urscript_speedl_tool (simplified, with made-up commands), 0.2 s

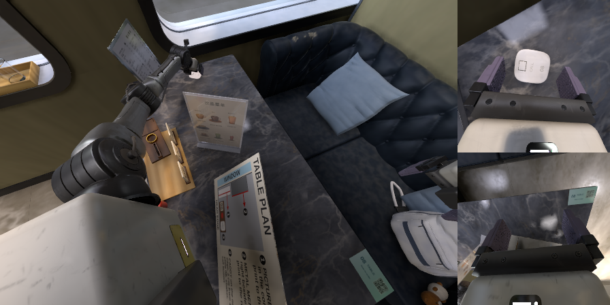R 439 333 61, 21 97 10, 45 0 -89, 94. L -206 613 810, 14 82 55, 97 0 -24, 94. Base. Camera 1414, 0 91 41, 100 0 0

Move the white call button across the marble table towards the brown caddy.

right: speedl(in_tool([0.000, 0.000, 0.000, 0.00, 0.00, 0.00]), a=5)
right: rq_move(0)
left: speedl(in_tool([0.001, -0.004, 0.027, 0.00, 0.00, 0.00]), a=5)
left: rq_move(0)
set_base([0.000, 0.000, 0.00])
